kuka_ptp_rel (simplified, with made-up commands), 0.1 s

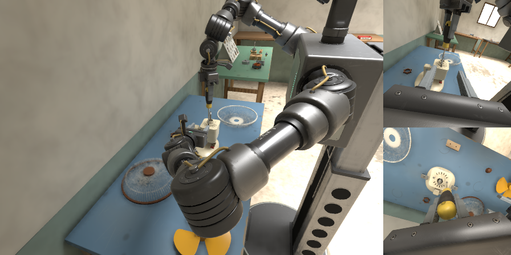R joints 119 5 -107 106 -68 25 156, 457 -32 330, 0 0 -100, -58 81 0, 33. L joints 76 60 -107 116 -1 31 -119, 440 139 271, 0 -98 -18, -100 0 0, 50. Torso joints 750. Base. Camera 206 800 728, 32 -77 -55, -93 -36 -3

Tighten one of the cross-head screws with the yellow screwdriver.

R: PTP_REL {A1 0.60, A2 -0.09, A3 -0.84, A4 0.44, A5 1.12, A6 0.08, A7 -11.40}
R: GRIP(19.8)
L: PTP_REL {A1 0.01, A2 -0.05, A3 0.00, A4 -0.05, A5 0.00, A6 0.01, A7 0.04}
